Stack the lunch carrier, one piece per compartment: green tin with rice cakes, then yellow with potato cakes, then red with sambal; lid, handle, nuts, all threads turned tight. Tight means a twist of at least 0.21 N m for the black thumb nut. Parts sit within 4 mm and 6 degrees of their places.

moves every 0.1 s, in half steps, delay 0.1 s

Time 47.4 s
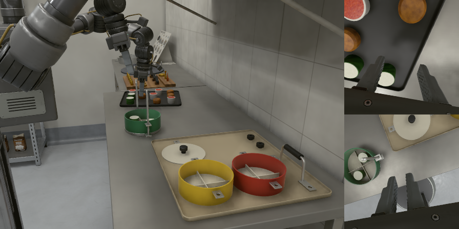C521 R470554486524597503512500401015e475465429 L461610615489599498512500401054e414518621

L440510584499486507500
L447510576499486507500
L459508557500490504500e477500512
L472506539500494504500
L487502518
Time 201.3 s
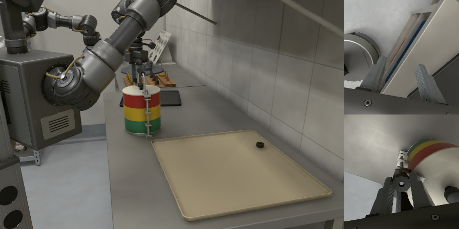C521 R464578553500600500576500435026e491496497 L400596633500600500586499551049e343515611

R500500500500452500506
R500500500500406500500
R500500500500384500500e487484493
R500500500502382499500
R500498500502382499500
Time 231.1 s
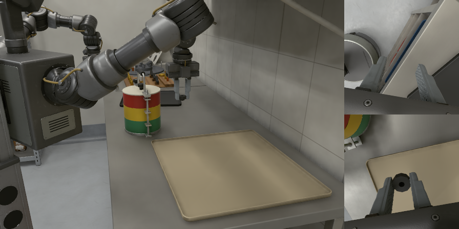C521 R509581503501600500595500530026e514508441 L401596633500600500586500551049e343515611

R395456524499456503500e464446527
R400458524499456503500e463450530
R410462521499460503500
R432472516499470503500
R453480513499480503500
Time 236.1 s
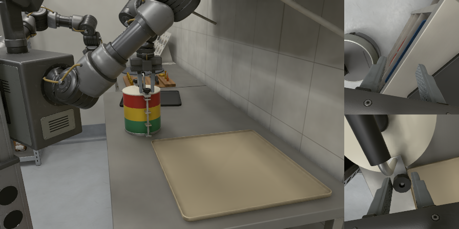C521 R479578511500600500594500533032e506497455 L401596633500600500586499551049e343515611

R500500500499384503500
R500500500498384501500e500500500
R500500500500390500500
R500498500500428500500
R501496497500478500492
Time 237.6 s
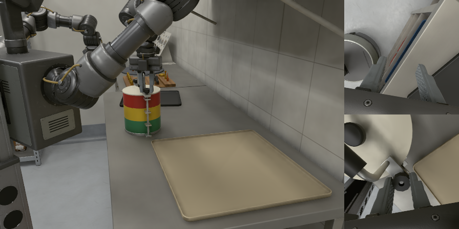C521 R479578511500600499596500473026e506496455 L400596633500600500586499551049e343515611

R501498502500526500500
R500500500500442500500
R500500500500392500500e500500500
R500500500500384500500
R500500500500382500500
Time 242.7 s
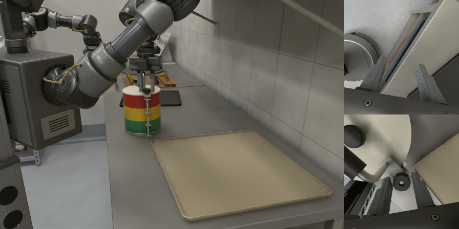C521 R480578511500600499600500492032e506497455 L401596633500600500586499551049e343514611

R500500500501382502500e500500500
R500500500500384500500
R500500500500382500500
R499500498500384500500e500502500
R500500500500408500500
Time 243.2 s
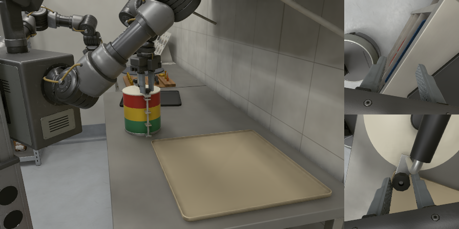C521 R480578511500600500558500582032e507497455 L401596633500600500586499551049e343514611

R500500500500452500500
R499500498500510500492
R499500498500568500500
R500500500500604500500e496496500
R500500500500616500500
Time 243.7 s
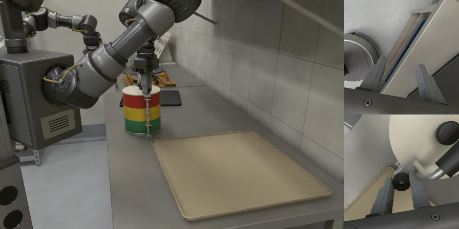C521 R480578511500600500539500592026e507497455 L401596633500600500586499551049e343514611

R500500500500618500500
R500500500500620500500e497498499
R500500500500616500500
R500500500499616498500e496494500
R500500500499618498500
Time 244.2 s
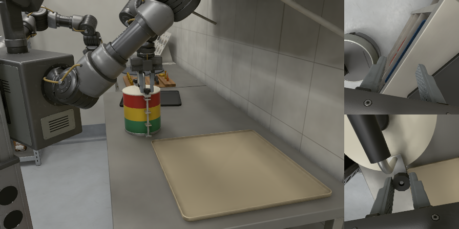C521 R479578511500600500599500514026e506497454 L401596633500600500586499551049e343515611

R500500500499618498500e496496500
R500500500500568500506
R500500500500480500500
R500500500500412500500e501500502
R500500500500384500500
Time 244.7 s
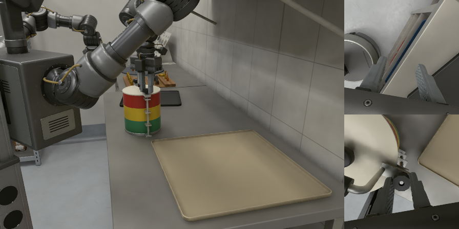C521 R479578511500600499592500462032e506497455 L401596633500600500586499551049e343515611

R500500500500382500500e500500500
R500500500500384500500
R500500500500382500500e502500499
R500500500501384502500
R500500500501382502500e502502499
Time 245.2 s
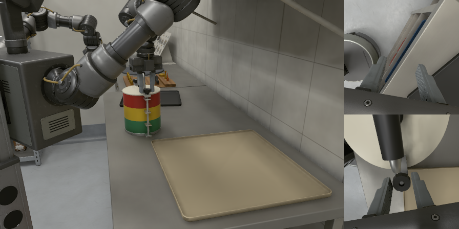C521 R479578511501600499586500551032e506497455 L401596633500600500586499551049e343515611

R500500500500384500500
R500498500500432500492
R500500500500520500500
R500500500500588500500e496496500
R500500500500614500500
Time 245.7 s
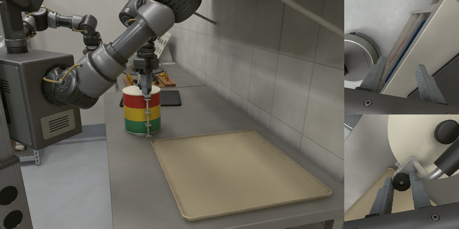C521 R479578511500600500540500592027e507498455 L401596633500600500586499551049e343515611

R500500500500618500500
R500500500500618500496e496496500
R500500500499616498500
R500500500499616498500
R500500500500618500500e497498499
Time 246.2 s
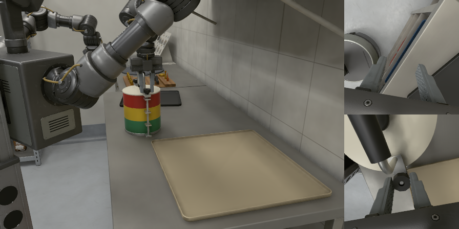C521 R479578511500600500599500515027e506497455 L401596633500600500586499551049e343514611

R500500500500618500500
R500500500500570500510
R500500500500480500505
R500500500500412500500e498498501
R500500500500386500500
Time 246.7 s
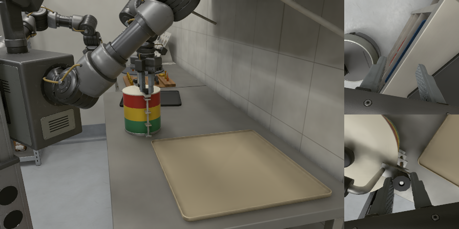C521 R479578511500600500589500453035e506497455 L401596633500600500586499551049e343515611

R500498500500382500500
R500500500500382500500e500502500
R500500500500384500500
R500500500500382500500
R499500498499384503500e502500499
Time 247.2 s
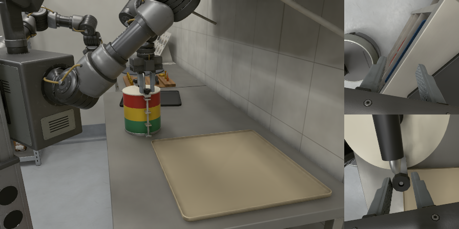C521 R480578511500600500586500552032e506497455 L401596633500600500586500551049e343515611

R500500500499384503500
R500498500500432500492
R500500500500520500500
R500500500500588500500e497498499
R500500500500614500500
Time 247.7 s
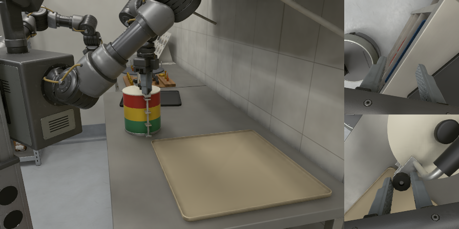C521 R480578511500600499540501592028e507497455 L401596633500600500586499551049e343515611

R500500500499616498500
R500500500499618498495e496496500
R500500500501616497500
R500500500501616497500
R500500500499618498500e497496499
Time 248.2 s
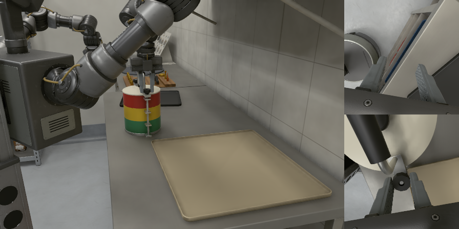C521 R479578511500600499599500514027e506497455 L401596633500600500586499551049e343515611

R500500500500620500500
R500500500500568500510
R500500500500480500505
R500500500500412500500e498496501
R500500500500386500500
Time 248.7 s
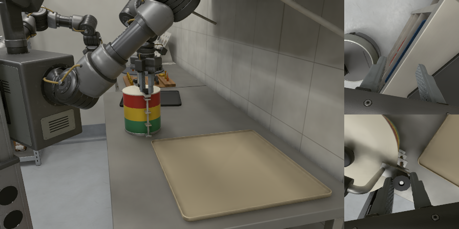C521 R479578511500600499589500454031e506497455 L401596633500600500586499551049e343515611

R500498500500384500500
R500500500500382500500e503502501
R500500500500382500500
R500500500500382500500e499498498
R500500500501384502500
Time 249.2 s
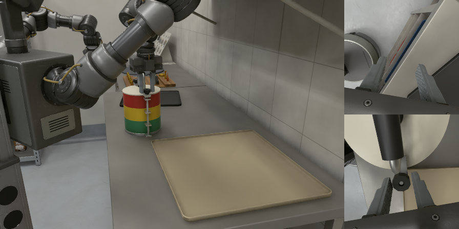C521 R480578511501600499586500552032e506497455 L401596633500600500586499551049e343515611

R500500500501384502500
R500500500498408501500e500498500
R500500500500450500500
hold
hold
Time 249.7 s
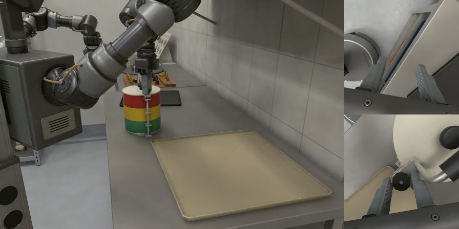C521 R480578511500600500520500598032e506497455 L401596633500600500586500551049e343515611

hold
R500500500500546500492
R500500500499592498500
R500500500499616498500e498496501
R500498500500618500500
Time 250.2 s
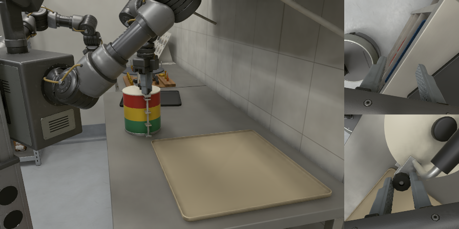C521 R479578511500600500548500588027e507497455 L401596633500600500586499551049e343515611

R500498500500618500500e496496497
R500498500500616500496
R500498500499618498500
R500498500499616498500e497496499
R500498500501618497500
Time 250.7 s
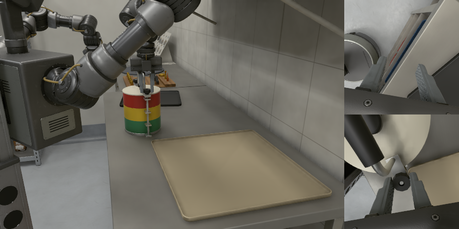C521 R479578511500600499600500504027e507497455 L401596633500600500586499551049e343515611

R500498500501604497510e494494496
R500498500500526500505
R500498500500442500500
R500500500500392500500e501500502
R500502500500384500500
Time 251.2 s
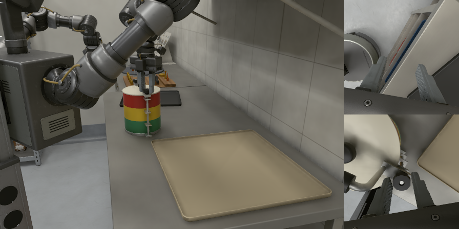C521 R479578511500600500596500471032e506497455 L401596633500600500586499551049e343515611

R500500500500382500500e500498500
R500500500500382500500
R500500500500382500500
R499500498498384501500e502502499
R500500500498382501500
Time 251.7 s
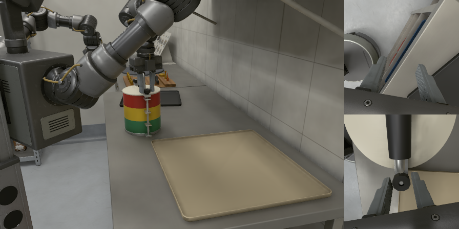C521 R479578511500600500574500568032e507497455 L401596633500600500586499551049e343515611

R500500500500390500500e499498498
R500502500501428502500
R499502498500478500492
R499502498500540500500
R500500500500588500500
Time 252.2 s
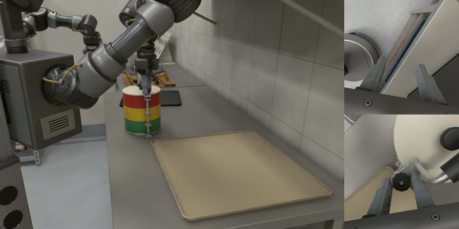C521 R480578511500600500521500598032e507497455 L401596633500600500586499551049e343515611

R499500498500614500500e499498498
R500500500500618500500
R500500500500618500500e495494498
R500500500500616500500
R500500500499616498500
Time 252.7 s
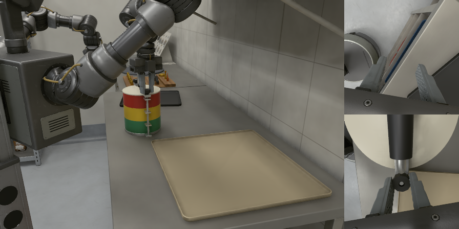C521 R479578511500600500590500543026e507497455 L401596633500600500586499551049e343515611

R500500500499618498500e497496499
R500500500499618498500
R500500500500604500506
R502500499500526500500e499498498
R502500499500440500500
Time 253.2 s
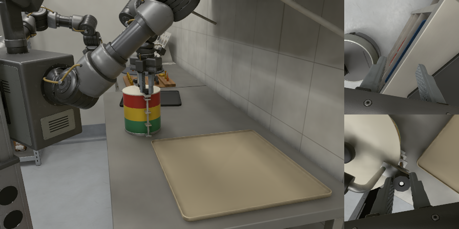C521 R479578511500600499585500448026e506497455 L401596633500600500586499551049e343515611

R502500499500392500500
R500500500500382500500e500500500
R500500500500382500500
R499500498500384500500
R499500498501384502500e502502499
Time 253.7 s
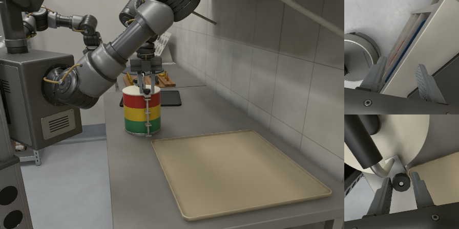C521 R480578511500600499597500523032e506497455 L401596633500600500586500551049e343515611

R500500500501382502500
R500498500500382500500
R500500500500396500492e499502503
R500500500500474500500
R500500500500560500500
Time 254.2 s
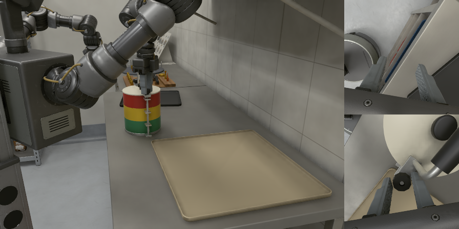C521 R480578511500600500533500594032e507498455 L401596633500600500586499551049e343514611

R499498498500608500500e497496499
R500498500500616500500
R500498500499618498496
R500498500499618498500e495496498
R500498500499618498500
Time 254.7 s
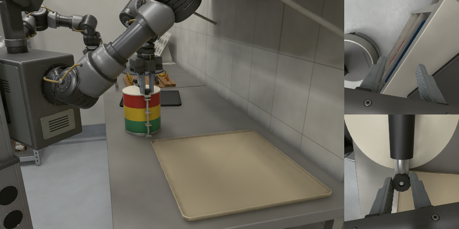C521 R479579511500600500590500544027e507497455 L401596633500600500586499551049e343514611

R500498500500618500500e496494496
R500498500500618500500
R500498500501604497510
R502498499499524498505
R500498500500440500500e497498499
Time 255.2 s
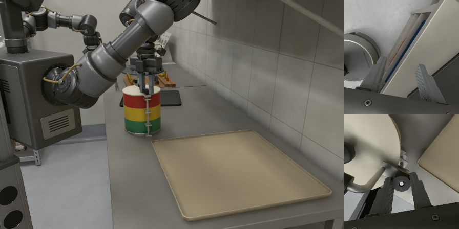C521 R479579511500600500585500447029e506497455 L401596633500600500586499551049e343514611

R500500500500392500500
R500500500500382500500
R499500498500382500500e502502499
R500500500500384500500
R500500500500384500500e500500500
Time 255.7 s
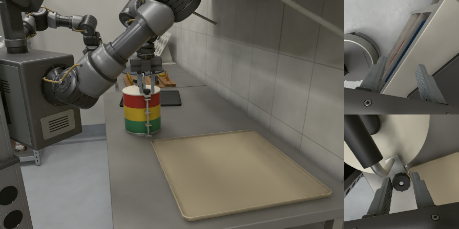C521 R480578511500600499597500523032e507497455 L401596633500600500586499551049e343515611

R500500500498382501500
R500500500499382503500e500500500
R500500500501398502492
R500500500500474500500
R499500498499558498500
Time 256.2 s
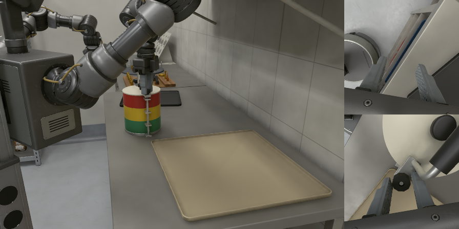C521 R480578511500600500534500594032e507497455 L401596633500600500586499551049e343514611

R499500498500608500500e497498499
R500500500500618500500
R500498500500618500500
R500498500499616498500e497496499
R500498500499616498500
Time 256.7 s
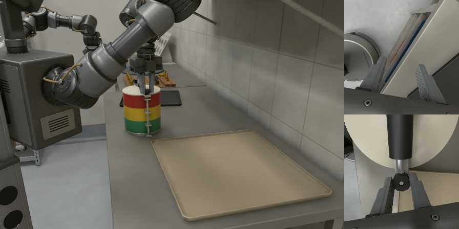C521 R480579511500600499590500543026e507498455 L401596633500600500586499551049e343515611

R500498500501618497500e494492496
R500498500502618499500
R500498500500610500500
R500498500500570500500e496496500
R502498499499530498500
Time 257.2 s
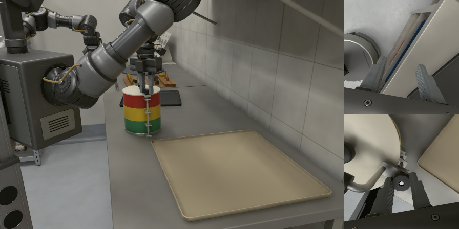C521 R479579511500600500584500446026e507497455 L401596633500600500586499551049e343515611

hold
hold
hold
R502498499500452500506
R502498499500406500500
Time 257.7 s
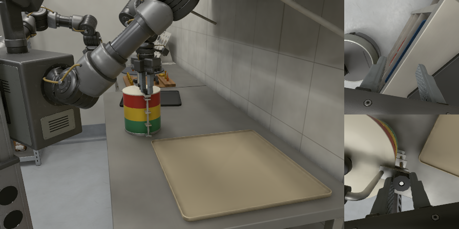C521 R479579511500600499576499435026e506496455 L401596633500600500586499551049e343515611

R500500500501384502500e502502499
R500500500501382502500
R500500500500382500500
R500500500500382500500e500500500
R500500500500382500500
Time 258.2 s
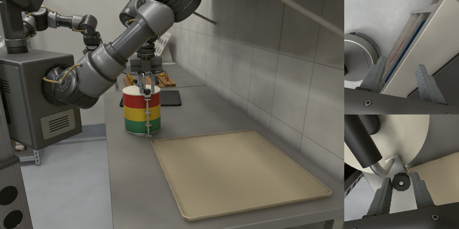C521 R480578511500600500597500523032e507497455 L401596633500600500586499551049e343514611

R500498500500382500500
R499500498500382500500e501502502
R500500500500390500500
R500500500500428500500
R500500500498478501492
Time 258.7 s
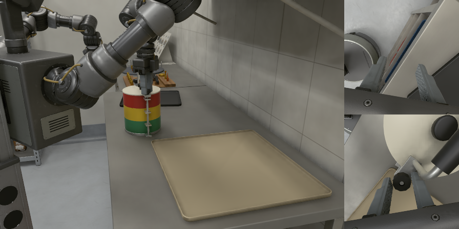C521 R480578511501600500531500595032e507497455 L401596633500600500586499551049e343515611

R500502500498540501500e497496499
R500500500500588500500
R500500500502614499500
R500500500502618499500e499498498
R500500500500618500500
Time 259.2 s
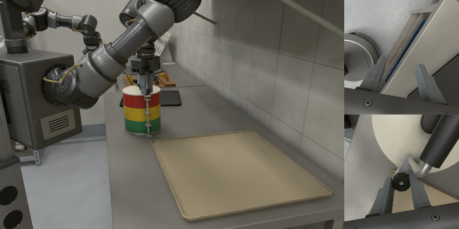C521 R480579511500600499564500577026e507498455 L401596633500600500586499551049e343515611

R500500500499616498500
R500500500499616498500e495496498
R500500500500618500500
R500500500500618500500
R500500500500602500506e497494499
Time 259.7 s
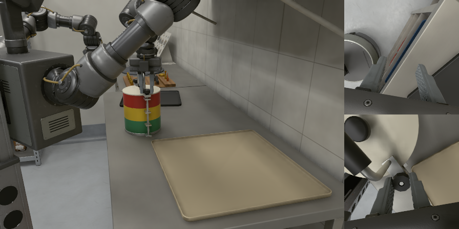C521 R479579511500600499599500484026e506497455 L400597633500600500586499551049e343515611

R500500500499526498500
R500498500500442500500
R500498500500392500500
R502500499500384500500e500502500
R502502499500382500500
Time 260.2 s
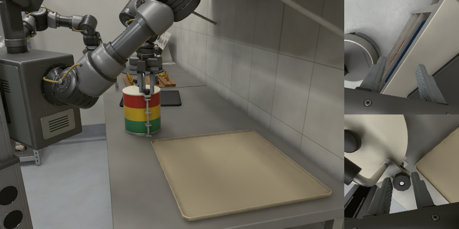C521 R479578511500600499598500483032e507497455 L401596633500600500586499551049e343514611

R500500500501384502500e499500498
R500500500501382502500
R500498500500384500500
R500500500500384500500e501502502
R500500500500398500492
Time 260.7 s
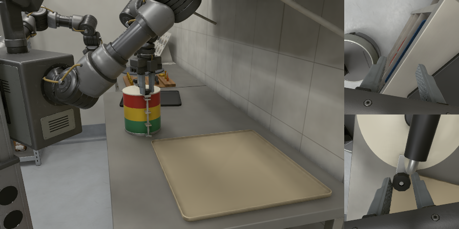C521 R480579511500600500565500576032e507498455 L401596633500600500586499551049e343515611

R500500500500474500500
R500498500500560500500e497496499
R500500500500606500500
R500500500500616500500
R500498500500618500496e495496498
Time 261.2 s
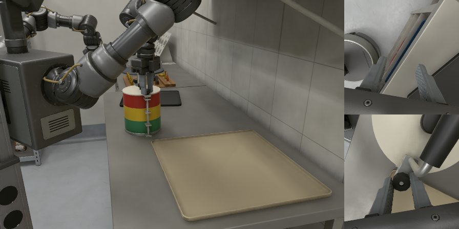C521 R480579511500600500564500577027e507497455 L401596633500600500586499551049e343514611

R500498500499618498500
R500498500499618498500
R500498500499618498500e497496499
R500498500502616499500
R501498502502602499510
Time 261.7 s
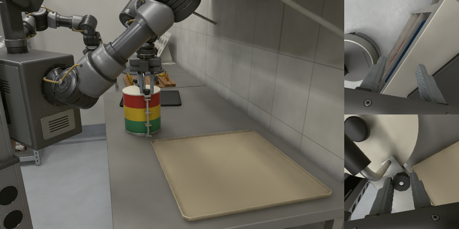C521 R479579511500600499599500484027e506497455 L401596633500600500586499551049e343515611

R501498502500526500505e498496501
R503498501500442500500
R500500500500394500500
R499500498500382500500e500502500
R499500498500382500500
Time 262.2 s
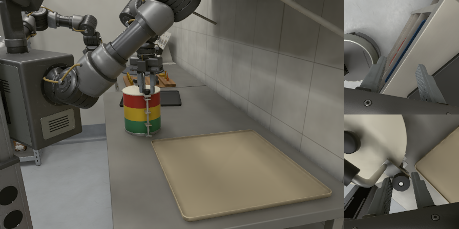C521 R480579511500600500598500482032e507497455 L401596633500600500586499551049e343514611

R500500500500382500500e498498501
R500500500500382500500
R500500500500382500500
R500500500500382500500e502502499
R500500500500398500492
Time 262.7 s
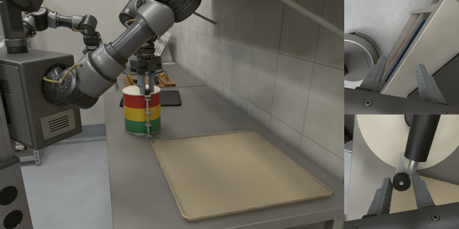C521 R480579511500600500565500576032e507498455 L401596633500600500586499551049e343514611

R500498500500474500500
R500500500500558500500e497498499
R500500500500608500500
R500500500500618500500
R500500500500616500496e497496499
